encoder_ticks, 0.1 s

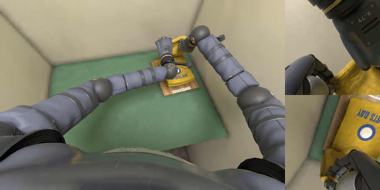R joints 52 21 -51 71 28 -64 -145, 749 -170 997, 96 6 -26, -26 -1 -97, 2, tips 19 40 123, 23 58 125, 4 57 125, -13 52 122, -28 54 110. L joints 48 -2 -75 63 -42 -72 96, 691 -40 989, 74 14 -66, -65 -12 -75, 0, tips 18 -47 121, 16 -63 126, 4 -53 123, -12 -52 122, -28 -53 110. Torso joints 810. Base. Head 7 63. Camera 113 8 1501, 45 6 -89, 13 -99 0
2639,2287,1466,2852,2372,1317,403,2,19,40,123,23,58,125,4,57,125,-13,52,122,-28,54,110,2589,2029,1196,2760,1566,1234,3142,0,18,-47,121,16,-63,126,4,-53,123,-12,-52,122,-28,-53,110,810,0,0,2048,2133,2767

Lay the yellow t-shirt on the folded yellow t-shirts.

2622,2301,1466,2875,2367,1317,413,0,20,72,106,20,38,116,5,47,120,-13,51,121,-28,54,110,2592,2031,1165,2769,1579,1210,3157,0,20,-72,107,20,-38,117,5,-48,120,-12,-52,122,-28,-53,110,809,0,0,2048,2133,2767
